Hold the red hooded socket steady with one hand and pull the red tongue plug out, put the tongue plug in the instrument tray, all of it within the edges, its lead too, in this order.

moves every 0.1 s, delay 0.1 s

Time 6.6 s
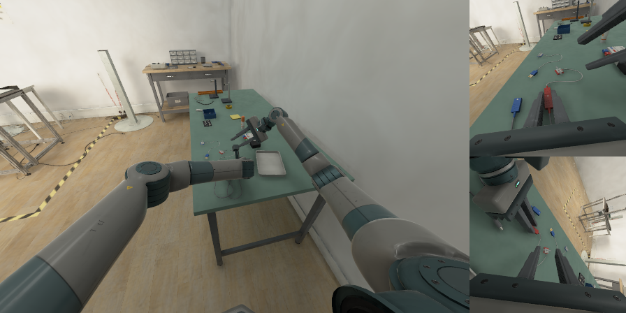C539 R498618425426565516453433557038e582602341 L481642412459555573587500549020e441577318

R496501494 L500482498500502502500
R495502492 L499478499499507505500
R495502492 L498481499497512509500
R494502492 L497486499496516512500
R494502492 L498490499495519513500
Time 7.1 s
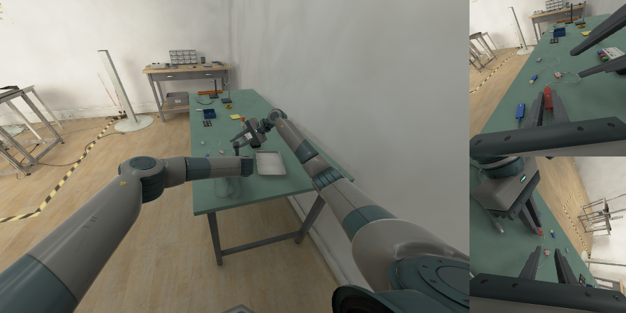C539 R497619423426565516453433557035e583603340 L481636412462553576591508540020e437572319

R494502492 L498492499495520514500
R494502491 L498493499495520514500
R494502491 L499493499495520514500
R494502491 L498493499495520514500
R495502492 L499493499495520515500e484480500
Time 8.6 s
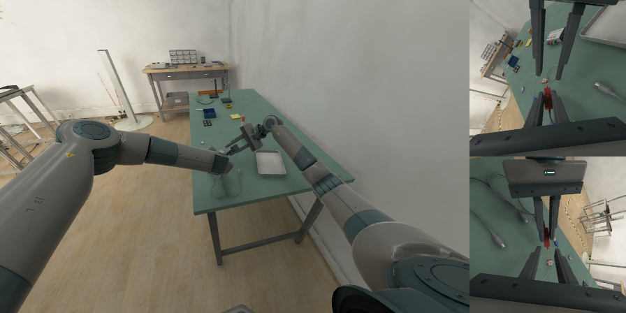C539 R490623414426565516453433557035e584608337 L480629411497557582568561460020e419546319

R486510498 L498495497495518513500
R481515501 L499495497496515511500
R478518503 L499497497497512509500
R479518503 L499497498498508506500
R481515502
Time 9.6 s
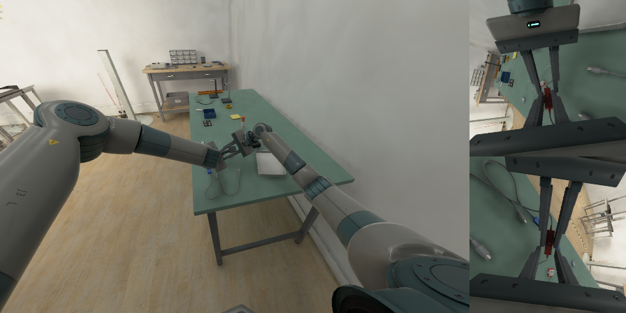C539 R481631416426565516453433557035e576611337 L480628410505562579548568444020e418538317

hold
hold
hold
hold
hold
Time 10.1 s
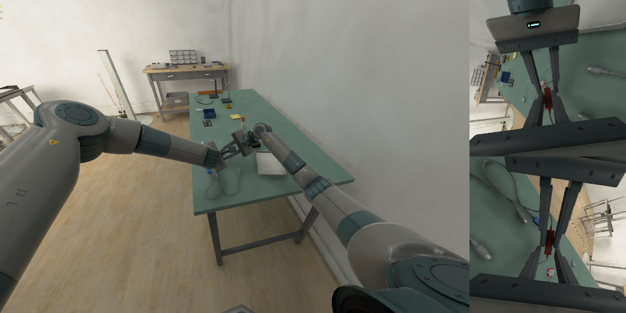C539 R481631416426565516453433557035e576611337 L480628410505562579548568444020e418538317

hold
hold
hold
hold
hold
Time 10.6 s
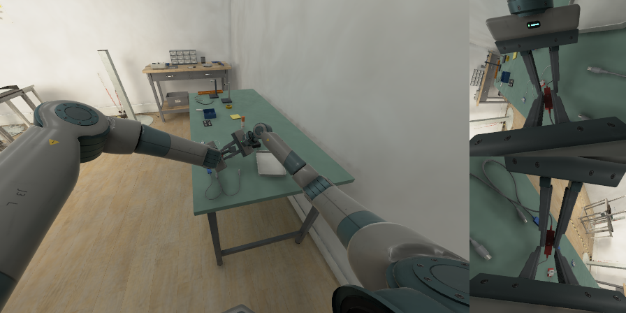C539 R481631416426565516453433557035e576611337 L480628410505562579548568444020e418538317

hold
hold
hold
hold
hold
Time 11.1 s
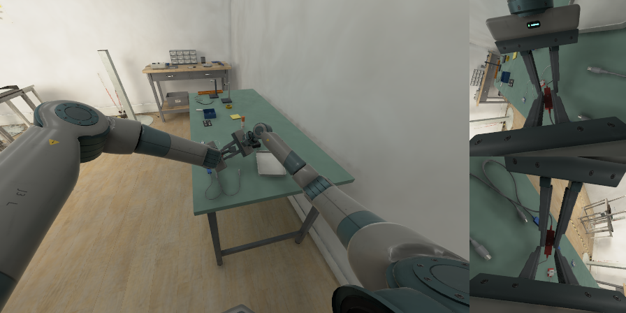C539 R481631416426565516453433557035e576611337 L480628410505562579548568444020e418538317

hold
hold
hold
hold
hold
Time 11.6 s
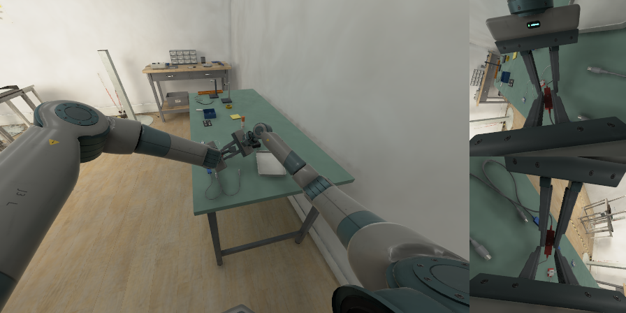C539 R481631416426565516453433557035e576611337 L480628410505562579548568444020e418538317

hold
hold
hold
hold
hold
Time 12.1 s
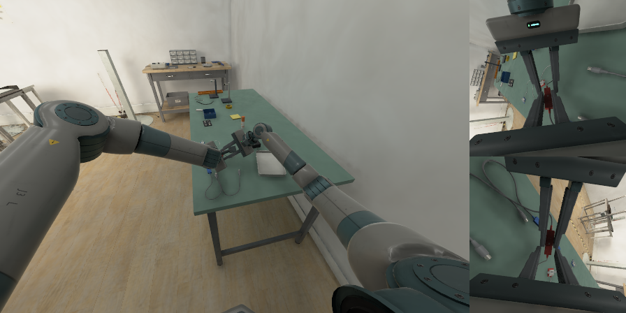C539 R481631416426565516453433557035e576611337 L480628410505562579548568444020e418538317

hold
hold
hold
hold
hold
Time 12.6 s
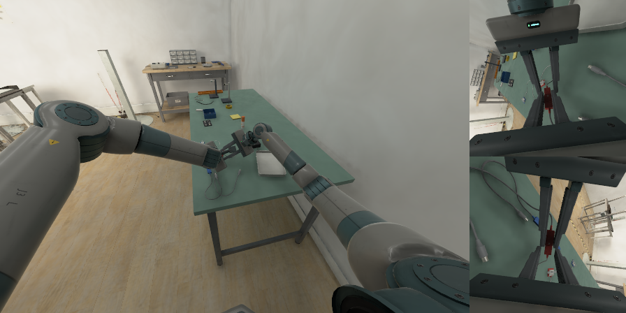C539 R481631416426565516453433557035e576611337 L480628410505562579548568444020e418538317

hold
R500499499500500500465
hold
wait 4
R500499500
R501500501
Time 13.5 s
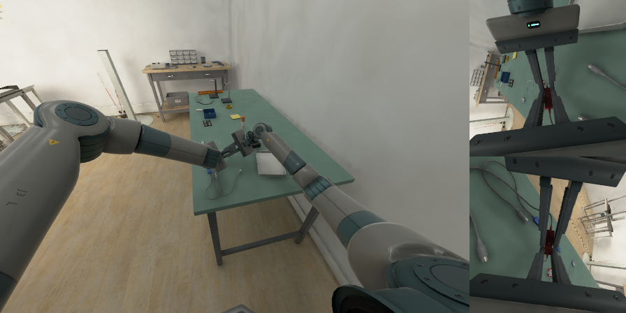C539 R481631416426565516453433557017e576611337 L480628410506562579548568444020e418538317

R502500503
R504501505501500499500
R505502507501500499500
R507503509
R509503512
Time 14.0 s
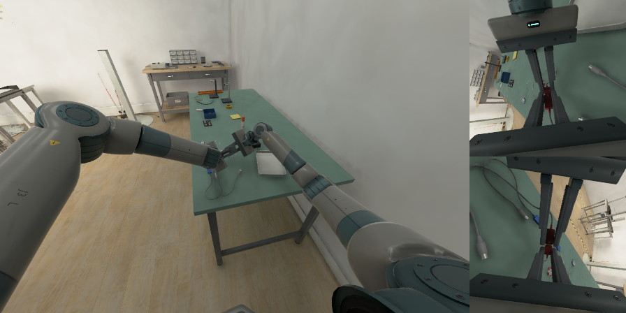C539 R482632418426565516453433557017e576611337 L480628411506561579548568444020e418538318

R509502513500501500500
R508494516499503501500 L500500499501497497500
R507485519497506502500e490490508 L500501499502493494500
R503477519494510503500 L500502500503488491500
R499473518491515505500 L500502500504485489500
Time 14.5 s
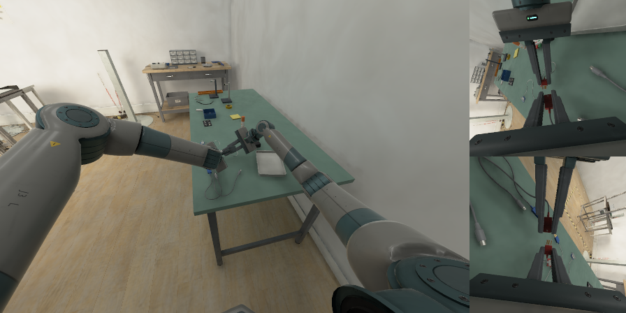C539 R485630424426565518457434561017e574608340 L480628411504560580554566448020e418541318

R496470516490518506500 L501502500504483488500
R494469515489520507500 L501503500505482487500e509526504
R494469515489521508500 L501503500505481486500
R493469515488521508500 L500503500505481486500
R493469515488521508500 L500503500505481486500
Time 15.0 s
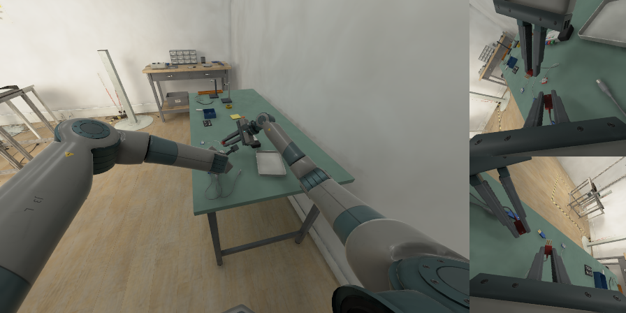C539 R484619431426561528481442579017e572605342 L480630411494556583575557467020e420549319

R492468515488520508500 L500503500505481486500
R493468514489520507500 L500504500505481486500
R493467513489520507500 L500504500505480486500e517522502
R493466512489521507500 L500503499505480486500e518523502
R492465511488521508500 L500503499505481486500
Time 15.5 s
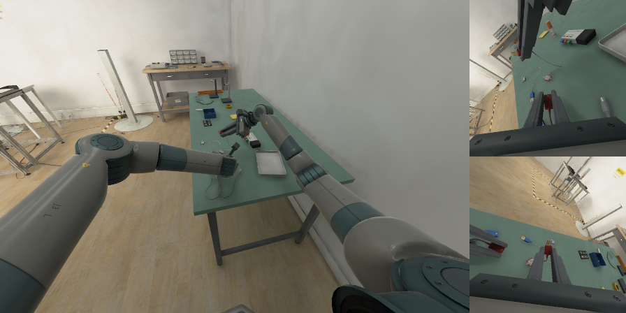C539 R481607437429559538510455589017e568601344 L481632412483553583590542492020e425558320

R492463511488521508500 L501504499505481487500
R492462511488520507500e478484510 L500504499505481487500
R492462510488520507500 L500504499505481486500
R491461509488521507500 L500504498505481486500
R491460508488521507500 L500504498505481486500
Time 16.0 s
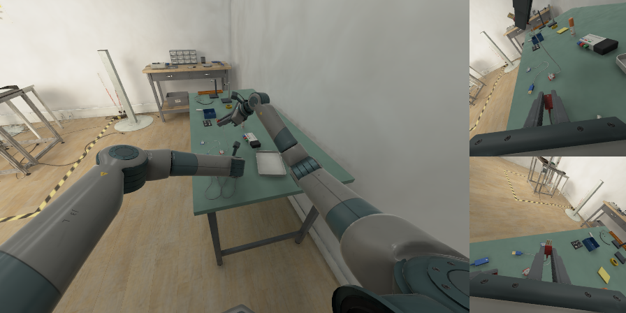C539 R478593442435559547538472588017e561595348 L481633412471553580595524518020e431566320

R491459507488521507500 L500505498505481486500
R491459507489520507500 L501504498505481487500
R491460506489520507500 L500505498505482488500
R491463505490518506500 L501508498504485490500
R493467504491516506500 L500512498503488491500
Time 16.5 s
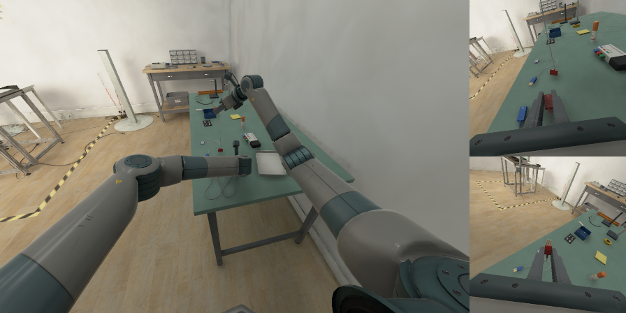C539 R475578445443561554563491577017e553586352 L481636412461554575590506542020e438573319

R494474503493513504500 L500514498502492494500
R495480502495510503500 L500514499
R497487501497506502500 L500510499
R498493499
hold
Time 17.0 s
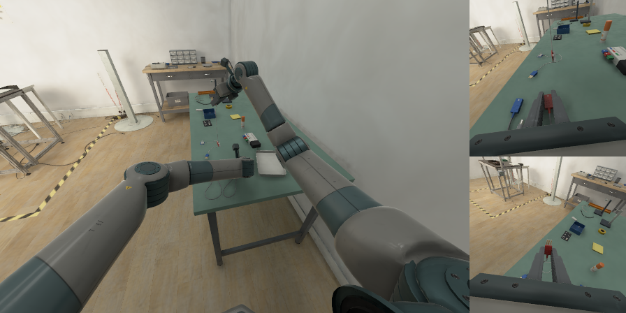C539 R473571447447563557572499569017e548580353 L482641412459555573587500549020e441577318

hold
hold
hold
hold
R505498498500502500500e498501500 L499499499500500500517
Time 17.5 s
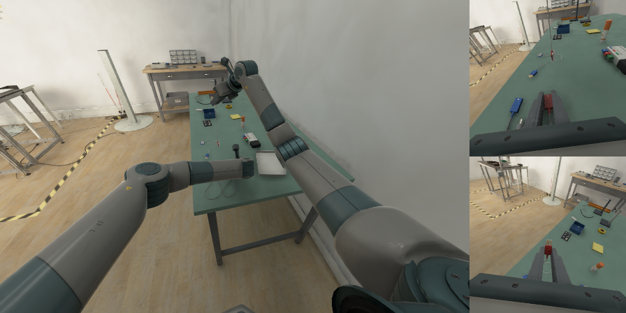C539 R473570446447563557573499569017e548580353 L482641412459555573587500549020e441578318

R511498496500503500500e502505499
R521499495500506500500
R530499493500508500500 L500497497
R539500492500511500500 L503490491
R546499491500513500500 L506481483
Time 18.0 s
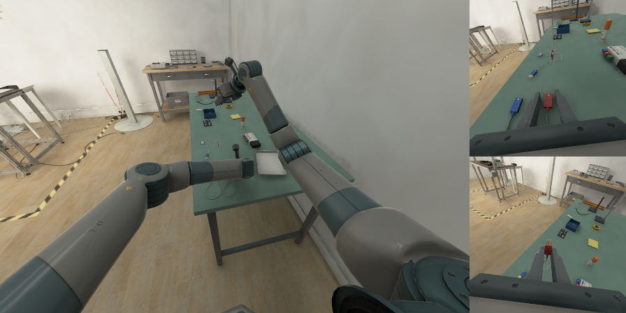C539 R482570445452563561578499563017e553583352 L482641411459555573587500549037e441577318

R553499489500515500500 L508471472500504499500e481479504
R558500489499517500500 L507463462499508499500
R563500488499518500500 L501460455497513499500
R566501487499519500500e543508492 L495462451496517499500
R569502486500520499500e548505491 L490467453495519498500
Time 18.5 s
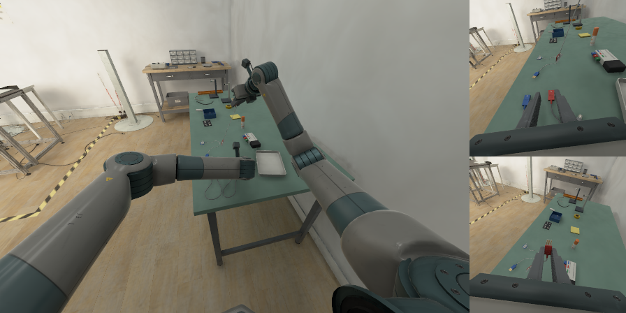C539 R504571441466563570590500544017e567589350 L484628398468557576592500538037e427567319

R569504486500520499500e555498490 L489472456495519498500
R569505486500520500500e559494488 L490478463496516499500
R567507487499519500500e558492486 L492483470497513499500
R563508487499518500500e548495486 L494489481498509499500
R556508488499516500500e542495486 L497493490
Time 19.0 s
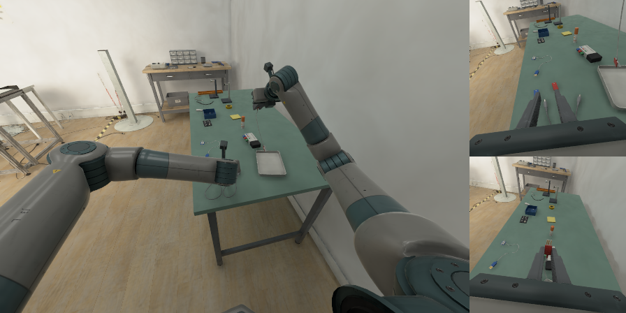C538 R531573436486563577598500518017e589588345 L480620384486561578598500518037e409559316

R546507490500513500500e536494487 L498497495499502500500
R536506492500511500500e529494489
R524503495
R512501496 L499499499
hold
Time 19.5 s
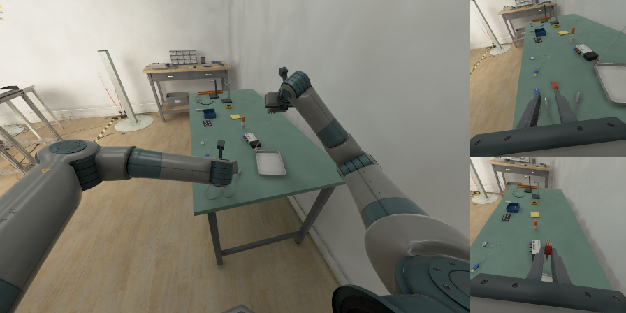C538 R545576434496563578600500505017e600586341 L480620383487561578599500516037e407558316

hold
hold
hold
hold
hold
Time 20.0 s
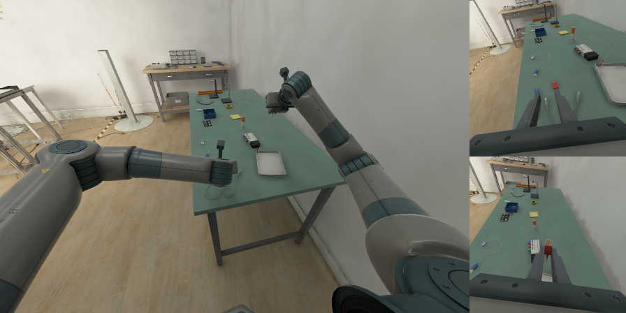C538 R545576434496563578600500505017e600586340 L480620383487561578599500516037e407558316

hold
hold
hold
hold
hold
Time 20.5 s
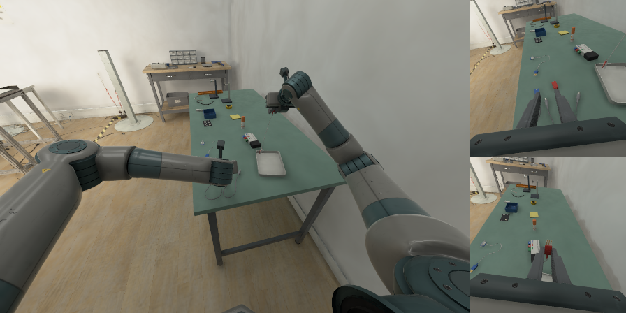C538 R545576434496563578600500505017e600586340 L480620383487561578599500516037e407558316

hold
hold
hold
hold
hold
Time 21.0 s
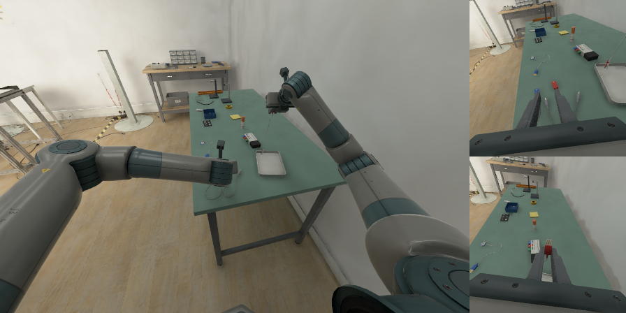C538 R545576434496563578600500505017e600586340 L480620383487561578599500516037e407558316

hold
hold
hold
hold
hold
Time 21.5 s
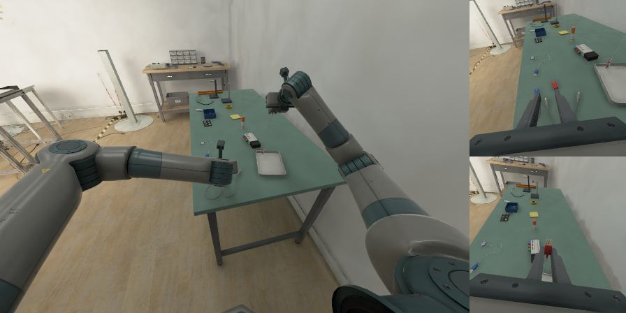C538 R545576434496563578600500505017e600586340 L480620383487561578599500516037e407558316

hold
hold
hold
hold
hold
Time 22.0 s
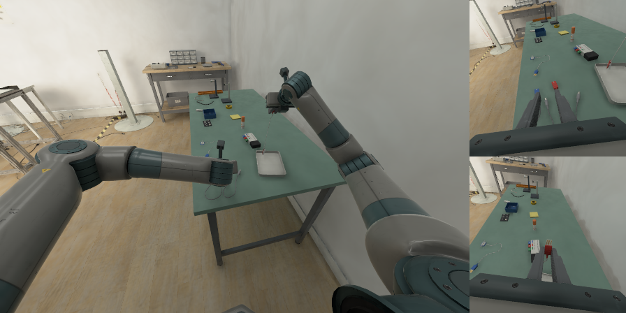C538 R545576434496563578600500505017e600586340 L480620383487561578599500516037e407558316

hold
hold
hold
hold
hold
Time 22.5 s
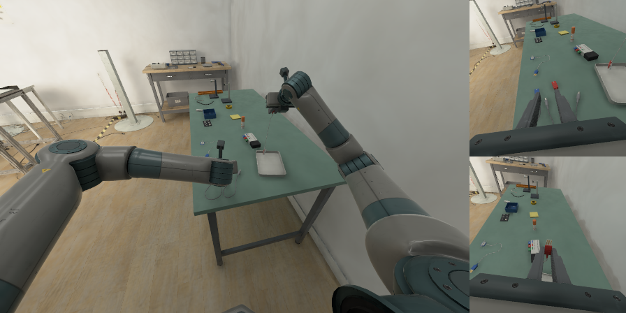C538 R545576434496563578600500505017e600586340 L480620383487561578599500516037e407558316

hold
hold
hold
hold
R497503491
R495509483
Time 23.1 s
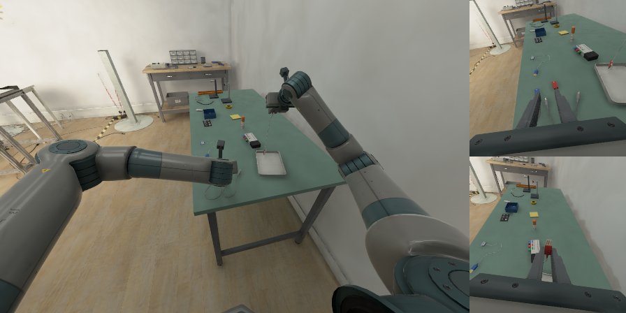C538 R545576433496563578600500505017e600586340 L480620383487561578599500516037e407558316

R494516476500499499500
R493520472
R492520466499498500500
R490517458499498500500e516508488
R488514449499497500500e521501487
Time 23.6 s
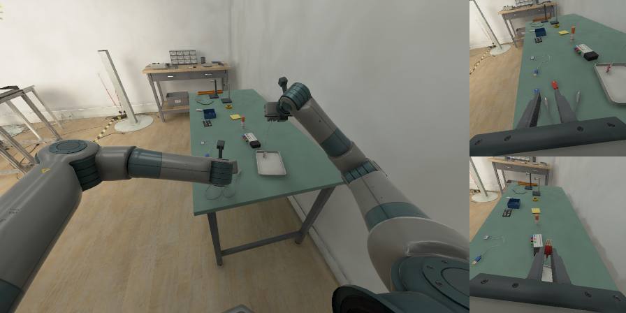C539 R542583422495563578600500506017e604591336 L480620383487561578599500516037e407558316

R488514443498497500500e521498488
R487518440497497500500e523493488
R489524440495497500500e520496488
R491531443493497499500e517499488
R494538448491497499500e519497487
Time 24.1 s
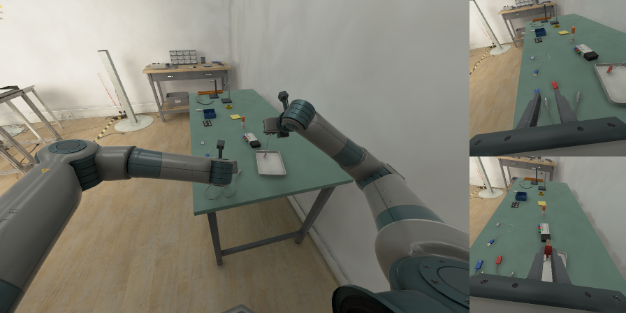C538 R538591401493565575600500510017e613590331 L480619383487561578599500516037e407558316

R502545459489499499500e518498486
R510552472488502499500e520504483
R519556487487504499500e518508482
R525556499487505499500
R527555510488505499500
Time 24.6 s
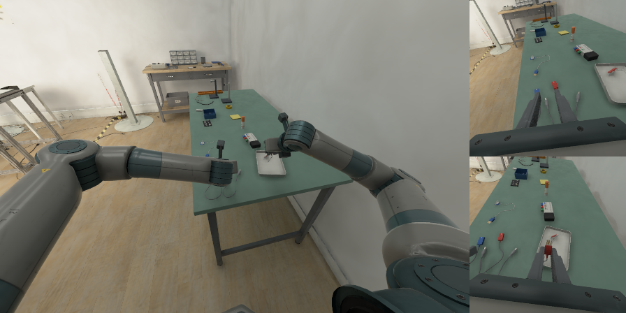C538 R542611391495576565600500508017e620591325 L480620384487561578599500516037e407558316

R527552519488505499500
R525549527490505499500
R522545533491505499500
R518541537492504500500
R514536539493503500500
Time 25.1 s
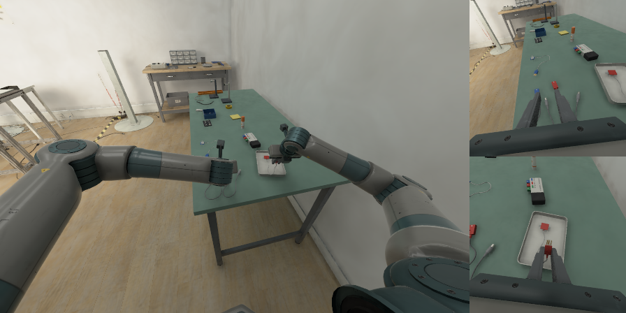C538 R552631401500585553600500501017e621595322 L480619383487561578599500516037e407558316

R510529538494502500500
R505522534
R502515527498501500500
R500510519
hold
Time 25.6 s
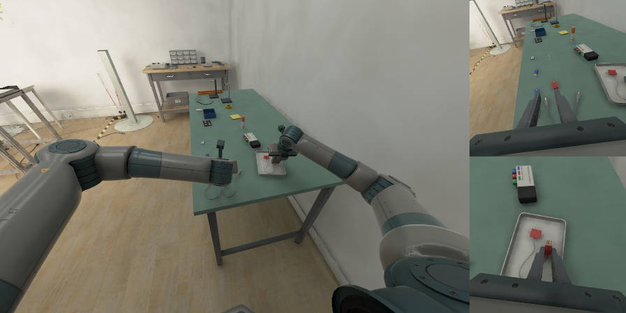C538 R555640414500588547600500499017e615597325 L480619383487561578599500516037e407558316

R500501505500500500500
hold
hold
hold
R499498499500500499515
hold
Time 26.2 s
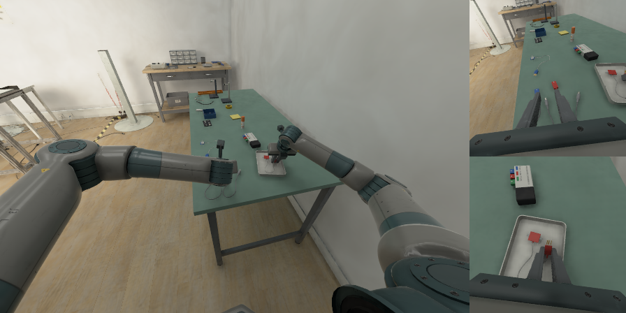C538 R555641416500588547600500499017e615598326 L480619383487561578599500516037e407558316

hold
R499499499500500500500
hold
hold
R500497498
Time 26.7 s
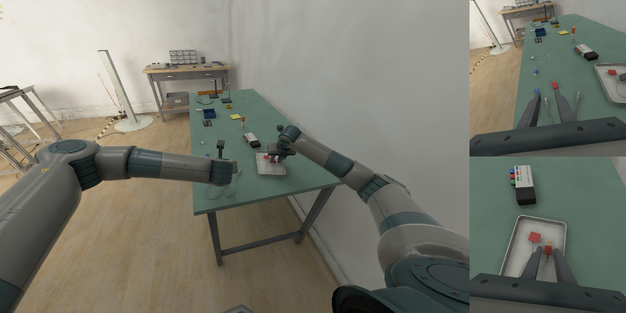C538 R555641416501588547600500499032e614598326 L480619383487561578599500516037e407558316

R500489496
R500477493501500500500
R499462489505500500500
R499451486509500500500
R499446486514500500500
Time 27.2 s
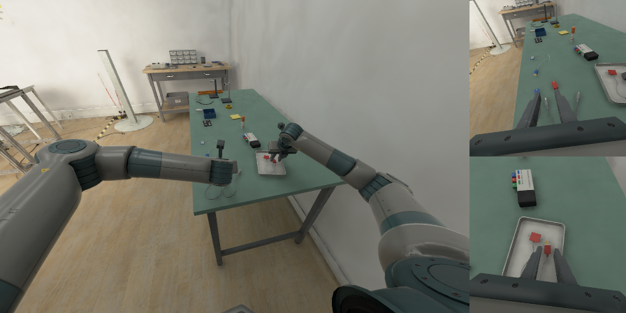C539 R555634414501587549600500499032e617595326 L480619383487561578599500516037e407558316

R499446487518500500500
R499451488519500500500
R499457489518500500500
R499464491516500500500
R499471493513500500500
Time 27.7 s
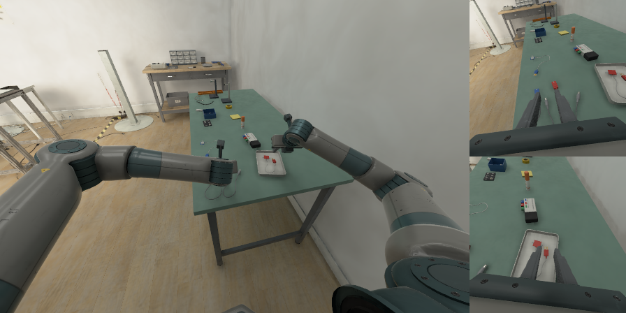C538 R554615409501574568600500499032e623591322 L480619383487561578599500516037e407558316

R500480495
hold
R499495498502500500500
hold
hold
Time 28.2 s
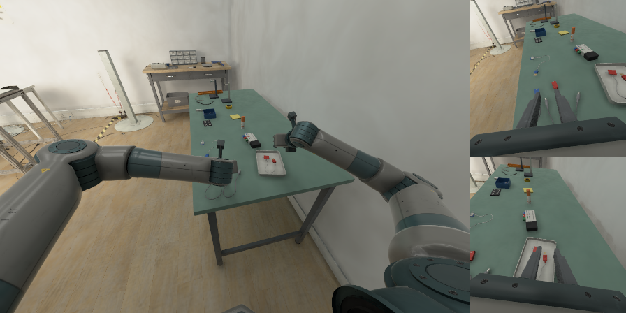C538 R554609408501567574600500499032e625590321 L480619383487561578599500516037e407558316

R499499499
hold
hold
hold
hold
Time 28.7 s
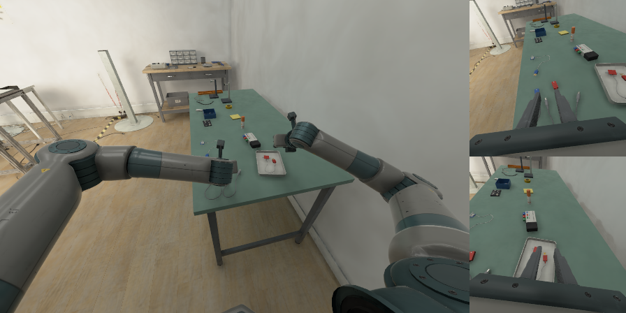C538 R554609408501567574600500499032e625590320 L480619383487561578599500516037e407558316

hold
hold
hold
hold
hold
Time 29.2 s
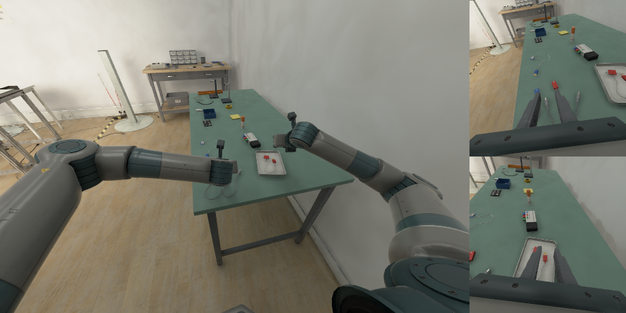C538 R554609408501567574600500499032e625590320 L480619383487561578599500516037e407558316

done
